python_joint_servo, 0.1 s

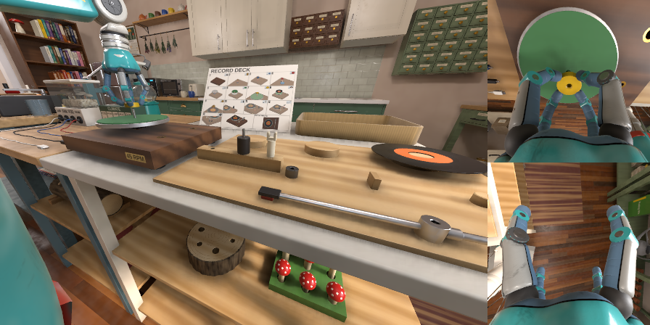R joints 81 97 -54 124 -92 85 -10, 442 -389 214, 47 -12 -88, -47 -87 -14, 126, tips 0 -73 123, 73 0 123, 0 73 123, -74 0 123. L joints -22 99 32 86 -80 98 -28, 323 641 131, 0 -2 -100, 92 -39 0, 33, tips 0 24 122, 23 0 122, 0 -22 122, -23 0 122. Torso joints 349. Base. Head 40 23. Camera 148 60 155, 70 59 -39, 65 -76 0
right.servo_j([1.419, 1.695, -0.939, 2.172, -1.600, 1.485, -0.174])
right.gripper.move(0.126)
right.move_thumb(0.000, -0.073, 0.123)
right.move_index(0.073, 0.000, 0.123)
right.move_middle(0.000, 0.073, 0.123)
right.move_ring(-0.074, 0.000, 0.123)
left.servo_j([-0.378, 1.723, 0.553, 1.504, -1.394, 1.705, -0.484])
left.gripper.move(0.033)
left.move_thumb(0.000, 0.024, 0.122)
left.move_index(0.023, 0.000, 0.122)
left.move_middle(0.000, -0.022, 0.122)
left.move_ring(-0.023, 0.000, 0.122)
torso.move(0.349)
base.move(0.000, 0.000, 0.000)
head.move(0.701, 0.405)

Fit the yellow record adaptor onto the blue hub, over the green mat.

right.move_ring(-0.074, 0.000, 0.122)
left.servo_j([-0.381, 1.715, 0.550, 1.512, -1.400, 1.696, -0.482])
left.gripper.move(0.018)
left.move_thumb(0.000, 0.018, 0.120)
left.move_index(0.013, 0.000, 0.118)
left.move_middle(0.000, -0.012, 0.118)
left.move_ring(-0.013, 0.000, 0.118)
head.move(0.700, 0.405)
